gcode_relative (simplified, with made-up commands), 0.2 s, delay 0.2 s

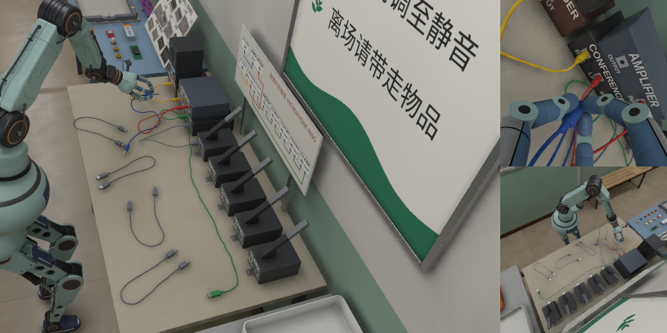R 500 335 108, 81 2 -58, 30 -87 39, 9, tips 0 -15 146, 8 4 145, -12 8 146. Base. Camera 128 -1348 1358, 34 64 -69, 93 -36 13

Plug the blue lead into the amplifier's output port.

G91 G1 X20.0 Y-1.3 Z0.4 A0.0 B0.0 C0.0 S0.0
M100 (thumb) 0.0 1.4 -1.1
M100 (index) -0.5 -1.2 -0.5
M100 (middle) 1.6 -0.7 -1.2
